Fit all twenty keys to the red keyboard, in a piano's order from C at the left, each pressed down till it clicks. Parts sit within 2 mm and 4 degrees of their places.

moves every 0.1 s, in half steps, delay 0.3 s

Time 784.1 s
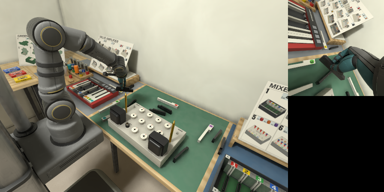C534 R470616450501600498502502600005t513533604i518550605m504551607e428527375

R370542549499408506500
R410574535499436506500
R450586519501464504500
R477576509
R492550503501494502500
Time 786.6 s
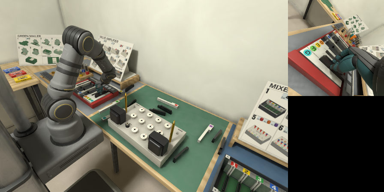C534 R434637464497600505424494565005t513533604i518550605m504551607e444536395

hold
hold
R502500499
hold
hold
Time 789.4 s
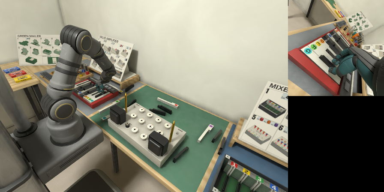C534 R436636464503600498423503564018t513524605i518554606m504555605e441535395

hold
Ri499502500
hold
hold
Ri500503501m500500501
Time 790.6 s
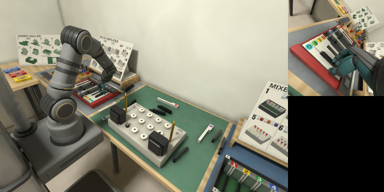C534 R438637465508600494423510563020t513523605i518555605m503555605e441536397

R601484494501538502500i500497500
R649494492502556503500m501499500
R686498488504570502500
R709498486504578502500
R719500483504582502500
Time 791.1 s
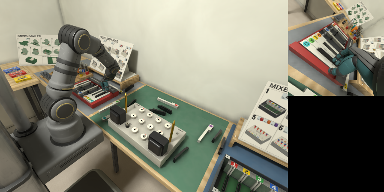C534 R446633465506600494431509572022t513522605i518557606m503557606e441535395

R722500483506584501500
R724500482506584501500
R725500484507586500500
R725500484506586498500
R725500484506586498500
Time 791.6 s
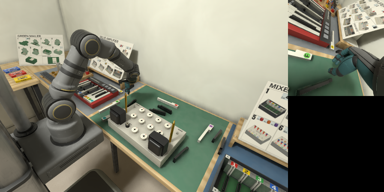C534 R485633462501600494475506597021t513522605i518557606m504556606e450538394

R719500483505584497500
R712500486505582497500
R686504488505572497500
R647510493504556495500
R598522496502538496500
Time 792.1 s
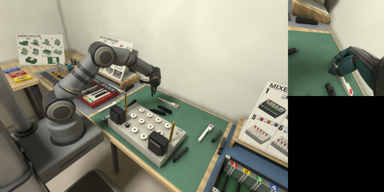C534 R528633459498600498531503595021t513522605i518557606m504556606e462549397

R556536499500522497500
R526538501
R508530501
R503516500502502499500
hold
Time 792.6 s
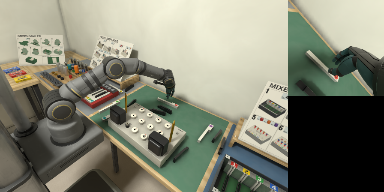C534 R551636458499600499559501581021t513522605i518557606m504556606e471564403

hold
hold
hold
R500516500
R501532502
R501546502
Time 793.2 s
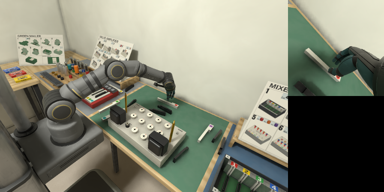C534 R552639458500600500560500580021t513522605i518557606m504556606e472567403

R500546500
R500538500
R499528498
hold
hold
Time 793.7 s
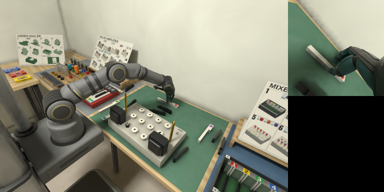C534 R552646458500600500560500580021t513522605i518557606m504556606e473570403

hold
hold
hold
Rt501512499i500493500m500492500
hold
Ri500493499
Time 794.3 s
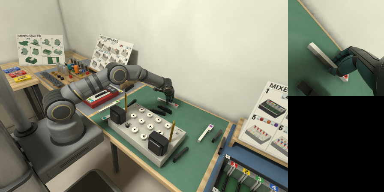C534 R552648458500600500560500580021t513522605i518557606m504556606e474571403

Rt501508499i500491498m500495499
Rt501513497i500490497m500493497
Rt501517495i500491498m500491496
Rt501520493m500490495
Rt500521492m500489494
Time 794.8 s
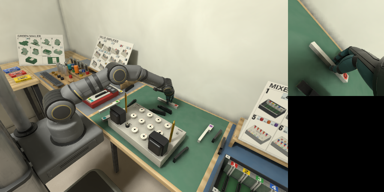C534 R552648458500600500560500580008t514529605i518550606m504550606e474571403

Rt499522492
hold
hold
R500490500
R498472501
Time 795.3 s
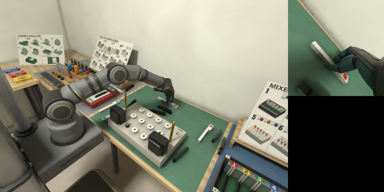C534 R552648458500600500560500580007t513530605i519551607m502549606e474571403

R491426501
R477378502
R441326508
R399296511
R352304517e360348480
R318334517
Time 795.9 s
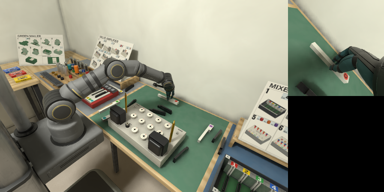C534 R551640458500600500560500580007t513531606i519551607m502549606e472566403

R296388521498506501500
R290436520500516503500
R296472518500530503500
R309490519500544503500
R319498519500558503500
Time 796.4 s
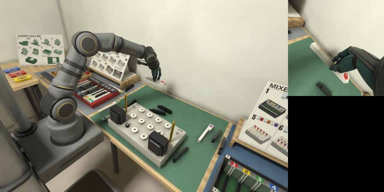C534 R521605462501600500561499579007t513531606i519551607m502549606e448539398

R329500519500566500500
R336500519500574500500
R330498521500584497500
R317496523500594497500
R301496525500600497500
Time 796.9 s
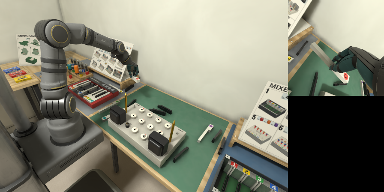C534 R485604465499600499583502556007t513531606i519551607m502549606e426530388

R291496524500604497500
R285502523500604497500
R286510521499604498500
R305546519497594500500e403586592
R331588515498580501500e415596588
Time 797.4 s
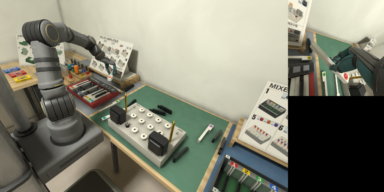C534 R450603470499600501600501498007t513531606i519551607m502549606e413531392

R378632511497558502500e432594576
R421660507498536501500
R460646502500520503500
R484610499
R496564498
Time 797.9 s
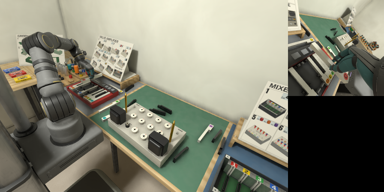C534 R417616473501600501584500446007t513531606i519551607m502549606e396546408

hold
hold
hold
R503500500
hold
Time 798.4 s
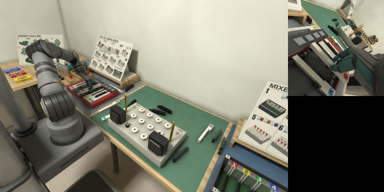C534 R413633473500600501581500441007t513531606i519551607m502549606e392555414

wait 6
R503498498
hold
hold
hold
R501506502503496498500
R500512503505494497500
R500520503507494495500
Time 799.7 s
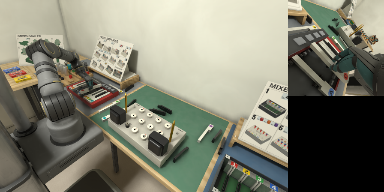C534 R414633473500600501581500441007t513531606i519551607m502549606e392555414

R501522502507496495500
R502524499
R502522499502498499500
R502520499
R501516502
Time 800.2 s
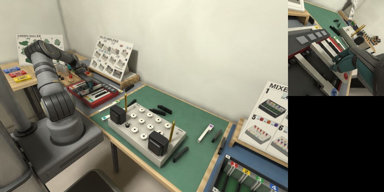C534 R413636474502600504583500444007t513531606i519551607m502549606e391556414

R503512500
R502508499
R502504499
hold
hold
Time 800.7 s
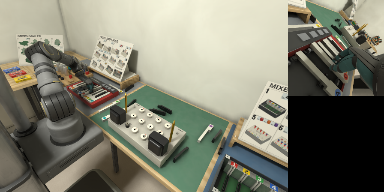C534 R413640474502600504583500444007t513531606i519551607m502549606e390557415

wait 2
Rt498502499i500495499m501499500
Rt500499500i500499500m500499500
Ri500501500m500501500
Rt500500499i500502500m499501500
Rt500499500i500503500m500502500
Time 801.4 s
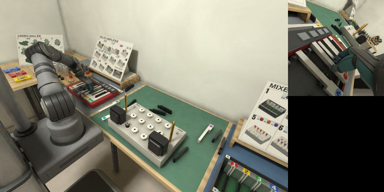C534 R413640474503600504583500444008t513530606i519551607m502550606e390557415

Rt500498500i500503500m500503500
Rt500492499i499506499m501507499
Rt500494499i499503499m501505499
Rt500497499i499501499m501502499
hold
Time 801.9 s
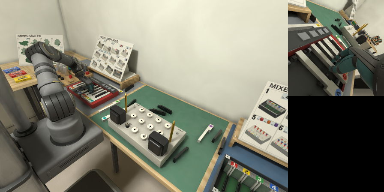C534 R413640474502600504583500444012t513528606i519554607m502552606e390557415

Rm501499500
Ri500499500
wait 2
R503492500
R501480502501504504500
R500472507501508509500
R497474517503512515500
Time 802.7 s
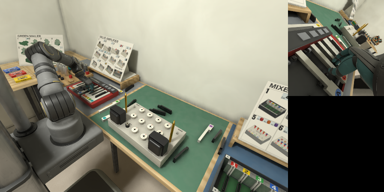C534 R413640474502600504583500444021t513523605i518556606m504556605e390557415

R496486522503514518500
R495500521503512515500
R498512514501510512500
R499522508
R502524503
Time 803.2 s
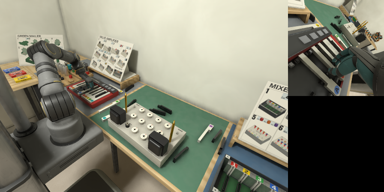C534 R413637476496600505579507439020t513523605i518556606m504556605e392556415

R501524502
R502516499501500502500
R500514500i500501500
R500512500
hold
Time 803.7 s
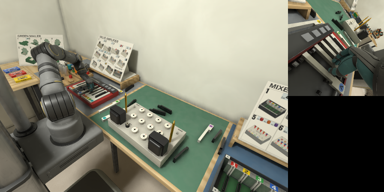C534 R412640478493600506577510437020t513523605i518555605m504556605e393558418

hold
R500502500i500503501m500501501
R502492499500500500500
R503478498i500504501
R508462494m500501500
R522448479500502500500i500501500
R539444458499504498500i500499500
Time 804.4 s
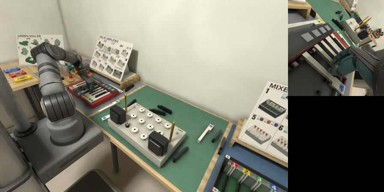C534 R412640478493600506577510437021t513523605i518556605m504556606e393558418

R570456423498508497500
R597474391495510496500m500499500
R623488363494512495500
R637496345494514495500
R645498335493514493500
